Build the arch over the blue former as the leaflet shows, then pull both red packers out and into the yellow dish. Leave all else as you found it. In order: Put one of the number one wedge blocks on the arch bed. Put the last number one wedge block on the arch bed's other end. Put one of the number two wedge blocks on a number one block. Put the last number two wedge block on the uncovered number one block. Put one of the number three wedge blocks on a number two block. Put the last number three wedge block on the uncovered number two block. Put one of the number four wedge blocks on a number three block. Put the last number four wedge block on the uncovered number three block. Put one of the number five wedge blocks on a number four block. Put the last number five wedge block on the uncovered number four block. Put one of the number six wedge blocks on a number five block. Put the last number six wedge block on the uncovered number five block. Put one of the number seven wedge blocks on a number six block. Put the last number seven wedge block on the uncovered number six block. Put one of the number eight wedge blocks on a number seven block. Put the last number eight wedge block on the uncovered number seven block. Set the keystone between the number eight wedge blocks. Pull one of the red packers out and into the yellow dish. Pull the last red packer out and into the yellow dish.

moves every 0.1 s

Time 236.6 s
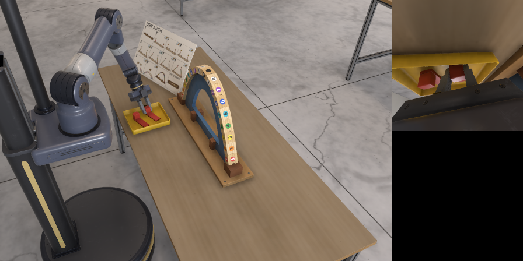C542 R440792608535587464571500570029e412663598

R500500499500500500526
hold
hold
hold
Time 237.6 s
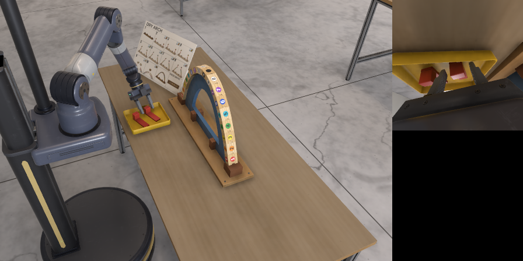C542 R440788608535587464571500570055e411661598

R493461504
R492454503
R490453500
R489456496
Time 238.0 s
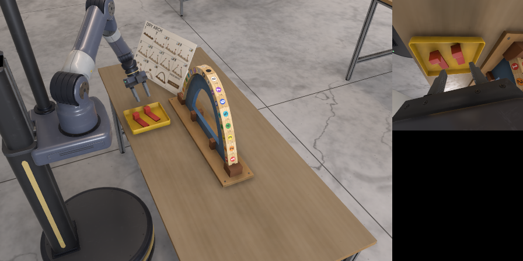C542 R436769609535587465571500570055e407646592

R491464495
R493473496
R496485497
hold
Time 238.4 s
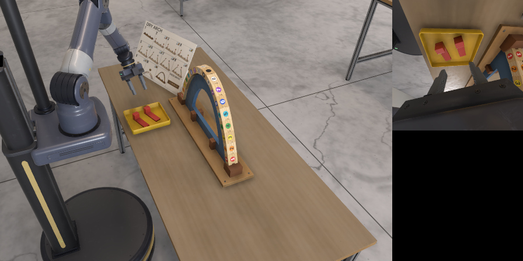C542 R433760608535587465571500570055e404637587

hold
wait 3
R501499500
hold
hold
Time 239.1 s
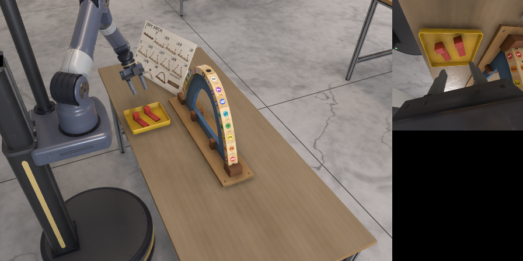C542 R433760608535587464571500570055e404637587

hold
hold
hold
hold
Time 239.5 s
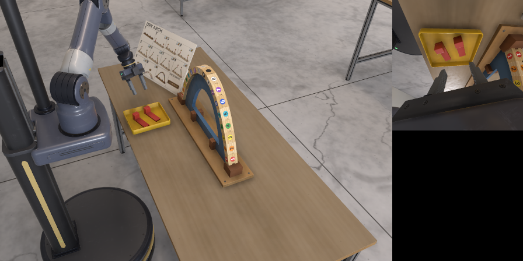C542 R433760608535587464571500570055e404637587

hold
hold
hold
hold
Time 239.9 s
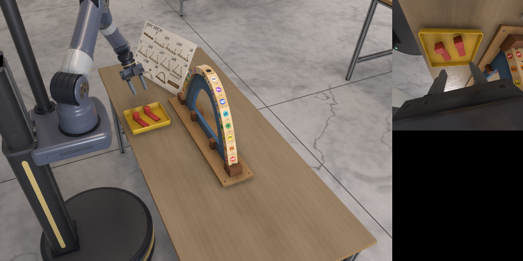C542 R433760608535587464571500570055e404637587

done
